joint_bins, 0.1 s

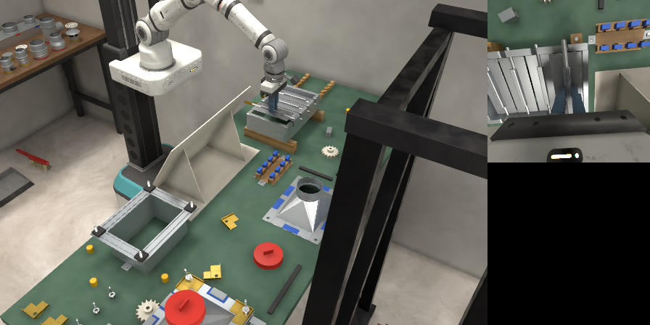R joints 5 48 69 0 63 -9, 728 -63 140, 0 0 -100, 7 -100 0, 11. Torso joints 532. Base. Camera 1487 -1244 1051, -46 61 -64, 80 60 -1

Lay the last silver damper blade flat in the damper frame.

128 129 129 129 126 127 1 128 128 128 128
